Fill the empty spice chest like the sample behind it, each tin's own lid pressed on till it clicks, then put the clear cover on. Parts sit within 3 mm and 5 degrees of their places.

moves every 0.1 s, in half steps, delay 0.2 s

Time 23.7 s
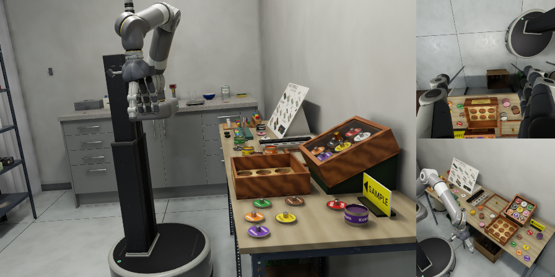C514 R440542537500600500511500599152t500408676i530590678m500590678r470590678e461455631

hold
Ri500503499r500503499
Ri500513494r500513494
Ri500520490r500520490
Ri500527483r500527483
Ri500521485r500521485
Ri500513489r500513489
Ri500507494r500507494
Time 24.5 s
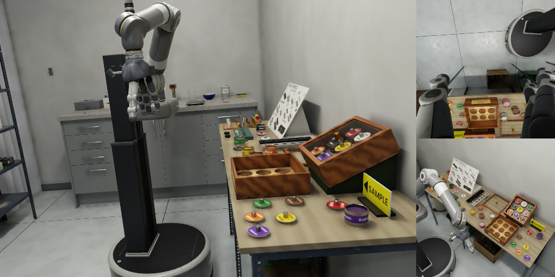C514 R440542537500600500511500599152t500407676i530615665m500590678r470615665e461455631

hold
Rt500501500m500499500
R506502508500498500500t500509500m500491500
R517506520500496500500t500512500m500488500
R537512543500488500500t500511499m500489499
R554520566500478500500t500509499m500490499
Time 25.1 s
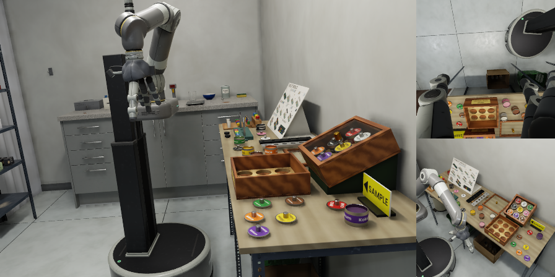C514 R441543537500600500511500599152t500410676i530625657m500587679r470625657e461454632

R568524583500468500500t500507500m500489500
R576528592500458500500t500507500m500488500
R579530595502452501500t500507500m500488500
R581530596502450501500t500507500m500488500
R581530596502446501500t500508500m500488500
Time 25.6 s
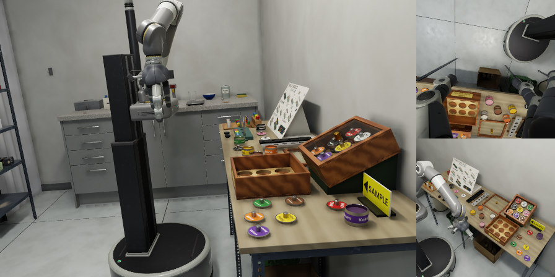C514 R456548555501600500486501599119t500425676i530625657m500567678r470625657e464446648

R579530595500444500500t500508500m500488500e478472553
R579530595500442500500t500509500m500488500e476478546
R579530595503442500500t500509499m500488500e482484540
R582530595503440500500t500510499m500488500
R580528594500440500500t500510500m500488500
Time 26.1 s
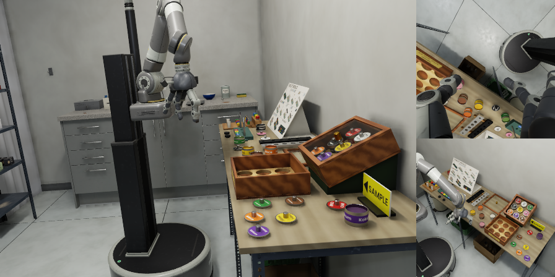C514 R478557582500600499438501578090t500436676i530625657m500549678r470625657e459437665

R579530595500442500500t500510500m500488500
R579530595503442500500t500512500m500488500
R579530595503442500500t500512500m500488500
R579530595501444498500t500512500m500495500
R578532597501448498500t500512500m500495500
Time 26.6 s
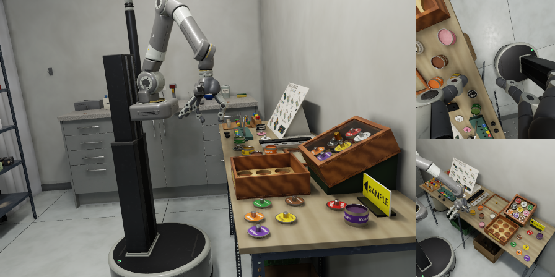C514 R501565608500600500405500532058t500450676i530625657m500531678r470625657e459436674

R579534595500450500500t500512500m500496500
R576538587500456500500t500512500
R565546578501464498500t500512500
R548552560501472498500t500503499i500499501m500494498r500499501
R533554539501478498500t500512496i500494505m500480492r500494505
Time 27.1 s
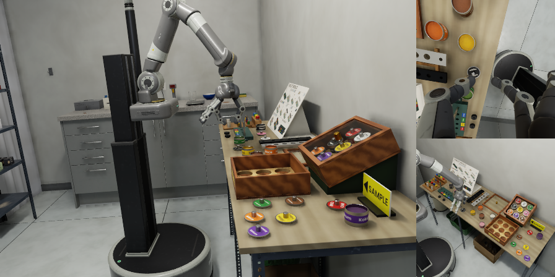C514 R522575634499600499402499483031t500467676i530625657m500522678r470625657e467438679

R518548519501488498500t500502499i500500501m500498499r500500501
R505538504t500511497i500497503m500490496r500497503
R498524499500500497500t500500502i500503497m500511504r500503497
R498510499t500501500i500499500m500500501r500499500
R500502500t500497502i500502498m500510504r500502498
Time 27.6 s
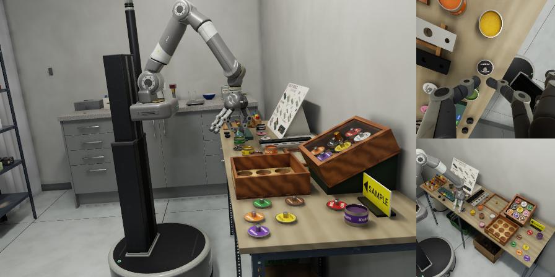C514 R530588643499600500406499466011t500477674i530623659m500511674r470623659e478444680

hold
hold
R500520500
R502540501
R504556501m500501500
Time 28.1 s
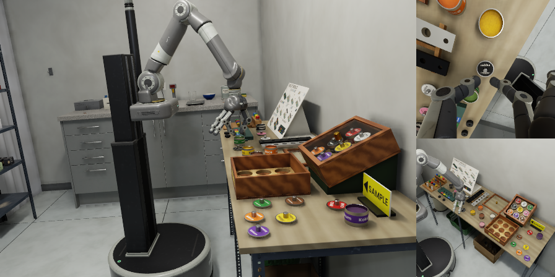C514 R530590643500600500406500466019t500477675i530624657m500520678r470624657e478445680

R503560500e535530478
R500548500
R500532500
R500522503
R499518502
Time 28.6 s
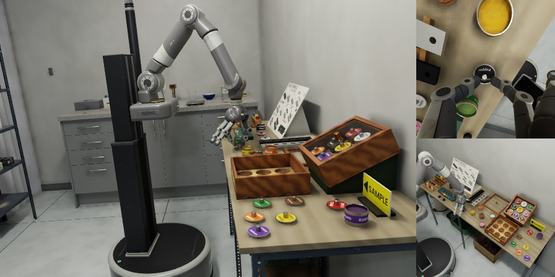C514 R531603643500600500406500466021t500477676i530624657m500521678r470624657e487452675

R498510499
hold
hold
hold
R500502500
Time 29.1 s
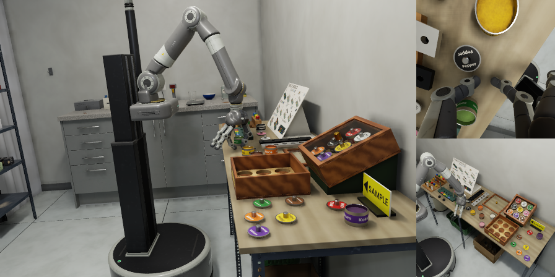C514 R531607643500600500406500466021t500477676i530624657m500521678r470624657e489454674

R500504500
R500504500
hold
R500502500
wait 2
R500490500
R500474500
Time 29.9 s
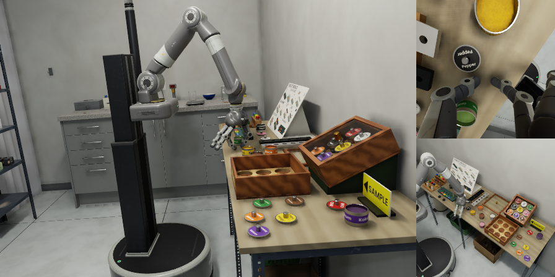C514 R531608643500600500406500466021t500477676i530624657m500521678r470624657e489454674

R500456500
R500446500
R500448500
R500456500
R500468500
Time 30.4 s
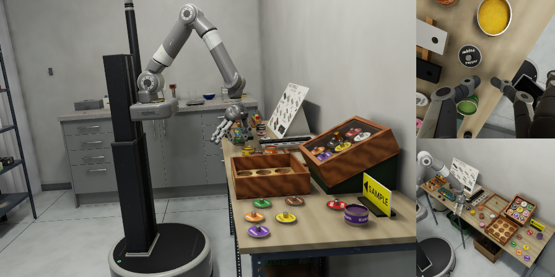C514 R531599643500600500406500466021t500477676i530624657m500521678r470624657e484449677

R500478500
R500490500
hold
hold
R505488497
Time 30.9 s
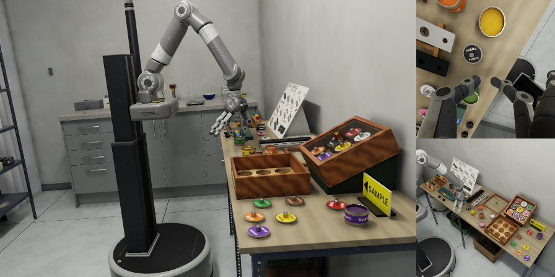C514 R531591644500600500406500466021t500477676i530624657m500521678r470624657e479446679

R515476492502496501500
R534478482502486501500
R553488472500478500500
R556500472500478500500
R547508477500484500500
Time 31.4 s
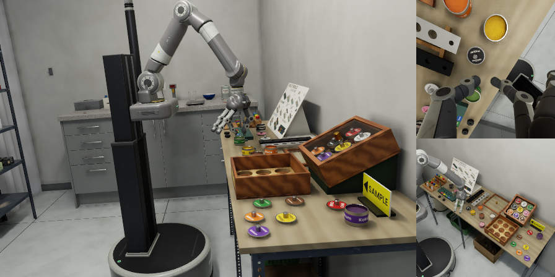C514 R535588641500600500408500462021t500477676i530624657m500521678r470624657e480446678

R524516484500492500500
R508518494
R500514500
hold
R499502502
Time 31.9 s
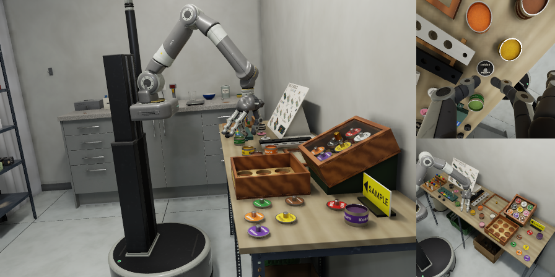C514 R544590636499600500413499450021t500477676i530624657m500521678r470624657e486452675

hold
hold
hold
R500518500
R500540500
R500556500
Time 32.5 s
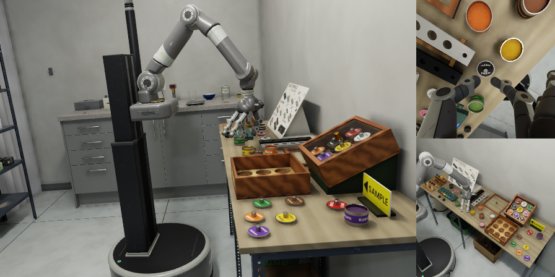C514 R544591636500600500413500451021t500477676i530624657m500521678r470624657e487452675

R500558500e524526481
R500546500e520522483
R500532500
R502522501
R499518502
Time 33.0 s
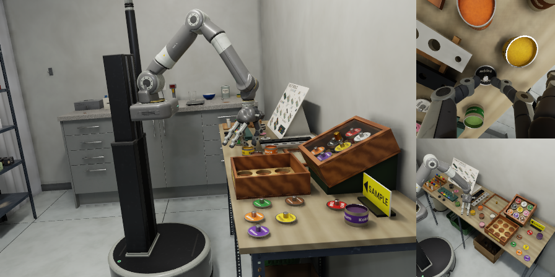C514 R544604636499600500413499451021t500477676i530624657m500521678r470624657e493458671

hold
R500516500500500500500t500499501
Rt500501500i500499501m500496499r500499501
Rt500505499i500494505m500490497r500494505
R499514502t500510497i500493506m500483494r500493506
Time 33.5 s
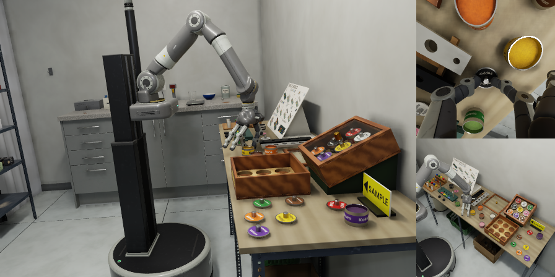C514 R545606636501600500413501451020t500478675i530624657m500521677r470624657e494459670

R497504500t500510497i500492506m500483494r500492506
R496490499i500492506m500485494r500492506
R500468500t500505499i500492506m500491497r500492506
R500450500t500503500i500492505m500495499r500492505
R499450502t500501500i500492505m500498500r500492505
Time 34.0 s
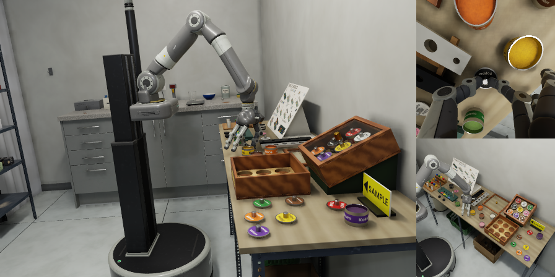C514 R544606636500600500413501451009t500482674i530615664m500514675r470615664e494459670

R498460499t500500501i500492505m500499500r500492505
R500470500t500499500m500501500
R500480500t500499500i500501500r500501500
R501488498t500501500i500506496m500501501r500506496
Rt500500501i500508494r500508494
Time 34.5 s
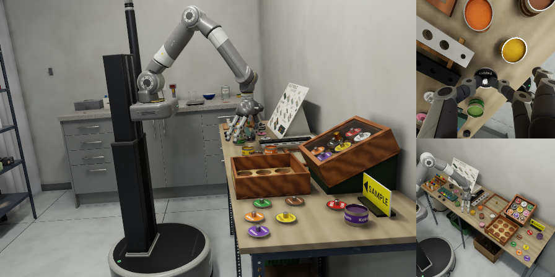C514 R544594636500600500413500451012t500480675i530604672m500515676r470604672e488453674

Rt500498501i500509494m500503501r500509494
R499502502i500508495r500508495
Rt500497500i500513490m500504500r500513490
Ri500510492m500503500r500510492
hold
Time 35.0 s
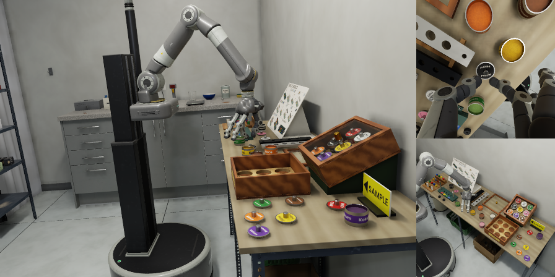C514 R544593636500600500413500451016t500479676i530615665m500518678r470615665e487452674

hold
R500516500
R502534501
R503546500
R502550501
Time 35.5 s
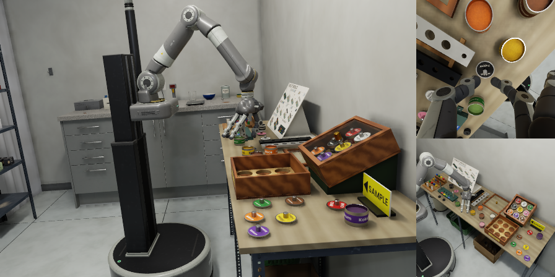C514 R544594636500600500413500451021t500477676i530625657m500521678r470625657e488453674

R502542501
R500530500
R500522500
R500516500
hold
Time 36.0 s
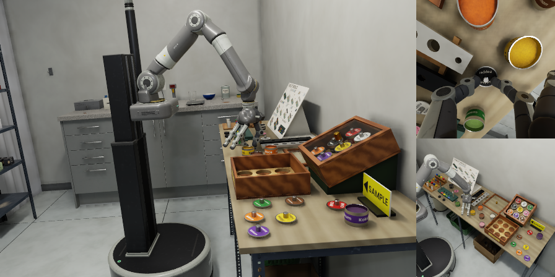C514 R545606637500600500413500451021t500477676i530625657m500521678r470625657e494459671

Rm500499501
Rt500498501
hold
Rt500498502
R500504500
R500490500m500500502
R500470500
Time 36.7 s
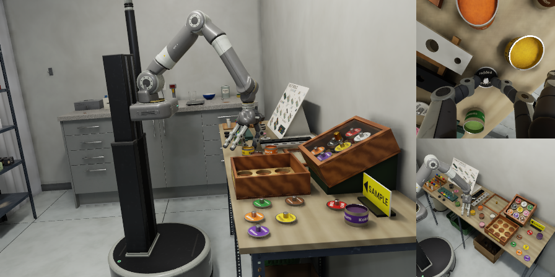C514 R545606637501600500413501451020t500477675i530625657m500521677r470625657e494459671

R497452500m500499500
R497450500t500501499m500500499
R500466500
hold
hold
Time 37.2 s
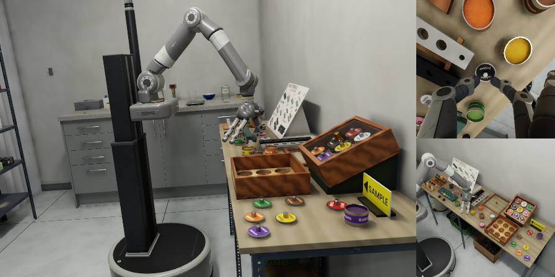C514 R545597637500600500413500451021t500476677i530625657m500520679r470625657e490455674

R500518500
R499534502
R500538500
R500530500
R499522502
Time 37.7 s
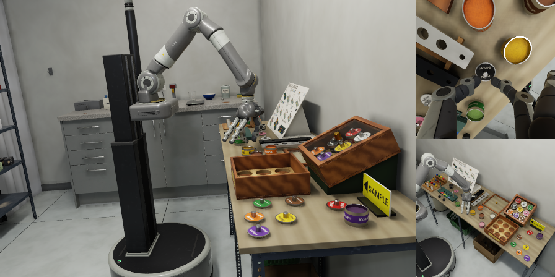C514 R545599637500600500413500451021t500477676i530625657m500521678r470625657e491456673

R500516500
R500510500
hold
R500500500
hold
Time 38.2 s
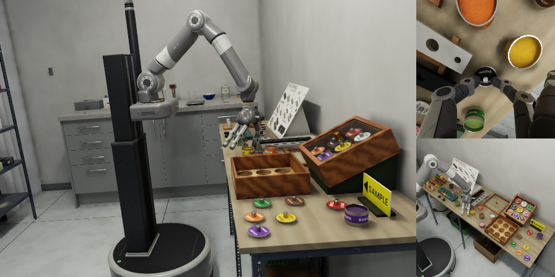C514 R545605637500600500413500451021t500477676i530625657m500521678r470625657e494459672

hold
R500502500
R500504500
R500504500
R500504500
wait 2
R500492500
R500476500
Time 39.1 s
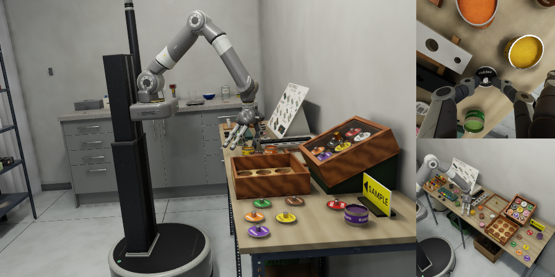C514 R545606637500600500413500451021t500477676i530625657m500521678r470625657e494459672

R500458500
R499446502
R500448500
R498456499
R500468500
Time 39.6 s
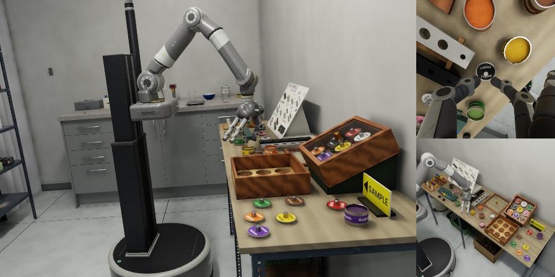C514 R545596637500600500413500451021t500477676i530625657m500521678r470625657e490455674

R500478500
R500490500
hold
hold
hold
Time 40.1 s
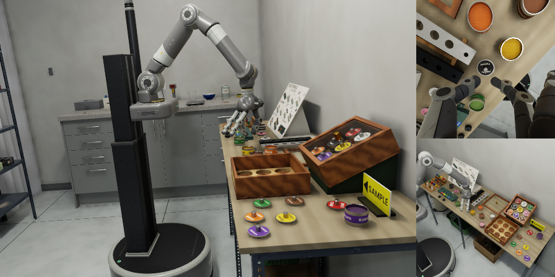C514 R545590637500600500413500451021t500477676i530625657m500521678r470625657e486451676

R501518498
R501538498
R503554497
R503556497
R500546497
R500532500
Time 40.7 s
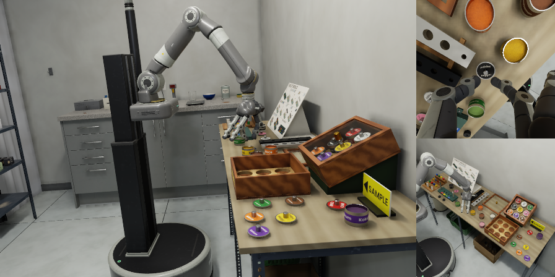C514 R545597636500600500413500451021t500477676i530625657m500521678r470625657e490455674

R500522500
R500518500
hold
hold
R500504500
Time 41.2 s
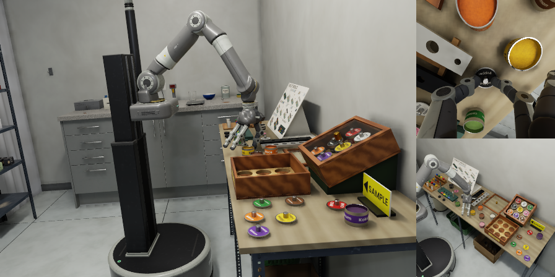C514 R545606636500600500413500451021t500477675i530625657m500522678r470625657e495460672

Rm500499500
Rt500503500m500496500
R500500500t500504500m500495500
hold
R500498500t500504500m500495500
Rt500504500m500495500
Rt500504500m500495500
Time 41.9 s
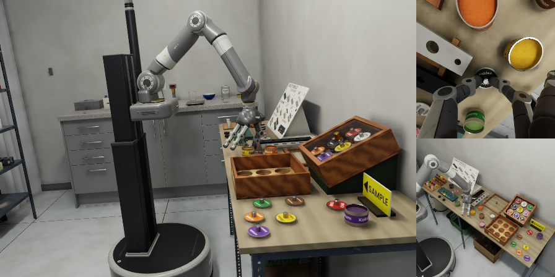C514 R545606636500600500413500451013t500481676i530625657m500517678r470625657e495460672

R500500500t500505498m500492496
Rt500515493i500496503m500475488r500496503
Rt500525487i500493506m500462477r500493506
Rt500527485i500493506m500459474r500493506
Rt500528485i500492506m500458474r500492506
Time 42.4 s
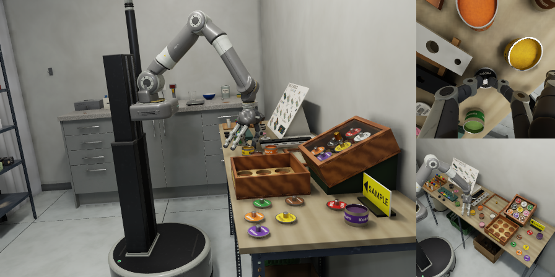C514 R545606636500600500413500451007t500483675i530621660m500514677r470621660e495460672

R500498500t500527486i500492506r500492506
R500484500i500492506r500492506
R499466502i500492505r500492505e482480503
R501438508500496500500i500492505r500492505e467466511
R504418520500494500500e458458524
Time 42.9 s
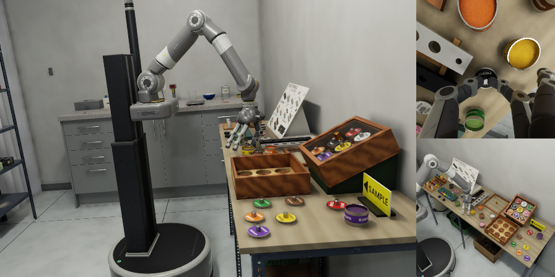C514 R545603636500600500413500450007t500484675i530611668m500514677r470611668e494459673

R509412545500492500500i500494503r500494503e456456536
R513420570499488502500e456460541
R519434591500486503500i500495502r500495502
R523450605502484501500i500495502r500495502
R524466613500484500500i500495502r500495502
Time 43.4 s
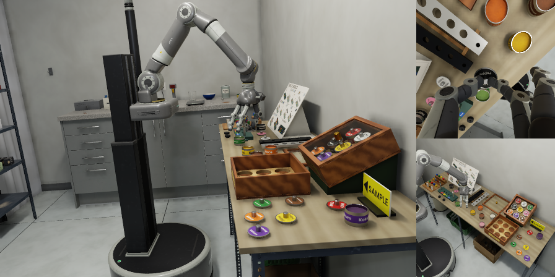C514 R548582648500600500417500444006t500484675i530601674m500514677r470601674e483448680

R522478618500484500500
R524488619502482501500
R525492617502480501500
R524498616500482500500
R524500619500482500500
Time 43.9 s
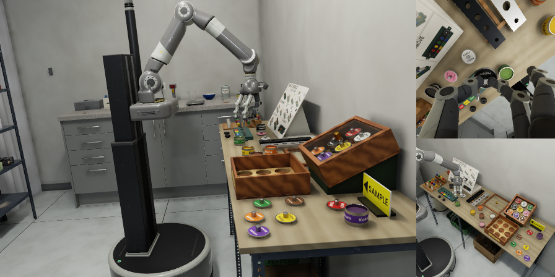C514 R554575679500600500428500431006t500484675i530595676m500514677r470595676e478444692

R523500620500482500500
R524500619501482498500
R522500618503484500500
R524500616503486500500
R523500608500488500500
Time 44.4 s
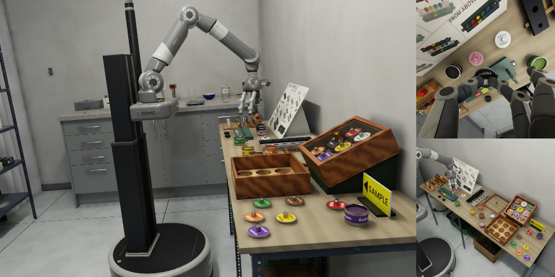C514 R561575712500600499441500420006t500484675i530595676m500514677r470595676e480448704

R520500596500490500500
R516504580501492498500
R511508560501494498500e514518517
R505514534
R503520508
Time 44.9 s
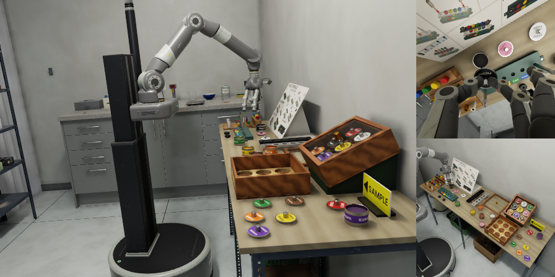C514 R567575738500600499449499414006t500484675i530595676m500514677r470595676e485454716

R500516500
hold
R500500500
hold
hold
Ri500514493r500514493
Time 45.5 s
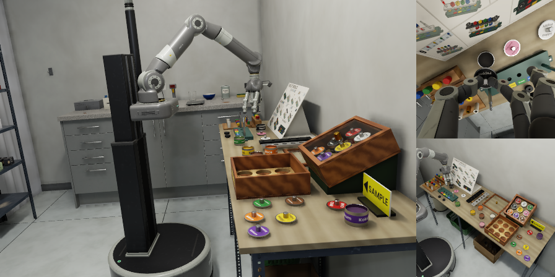C514 R567579741500600500449500414006t500484675i530595676m500514677r470595676e487457717

Ri500517490r500517490
Ri500517490r500517490
Ri500516488r500516488
Ri500513490r500513490
Ri500511491r500511491
hold
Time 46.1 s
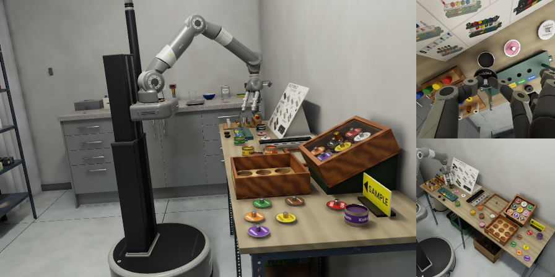C514 R567579741500600500449500414006t500484675i530618662m500514677r470618662e487457717

hold
hold
R505516497
R512534492
R522548487
R526552485
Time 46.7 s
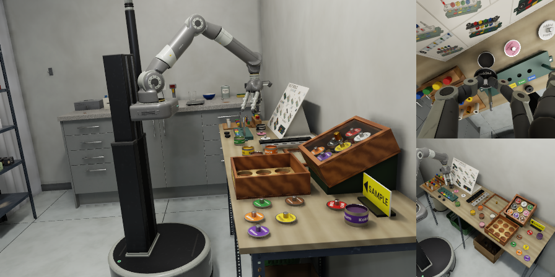C514 R568580741500600500449500414006t500484675i530626656m500514677r470626656e488458717

R519552487
R511546491
R504532495
R500520500
R499514502
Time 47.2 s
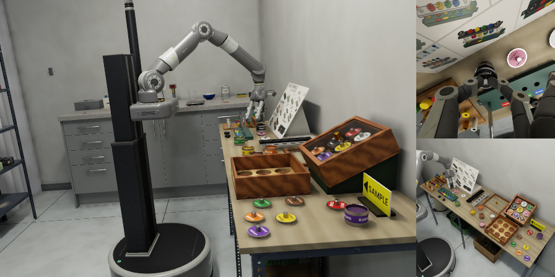C514 R573593738499600500449500414006t500484675i530626656m500514677r470626656e496466718

R500512500
R500508500
hold
hold
R500512500
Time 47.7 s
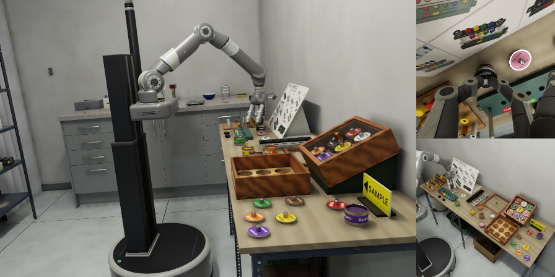C514 R573597738500600500449500414006t500484675i530626656m500514677r470626656e497468718

R498520499
R498526499
R498530499
R498532499
R498530499
R498522499
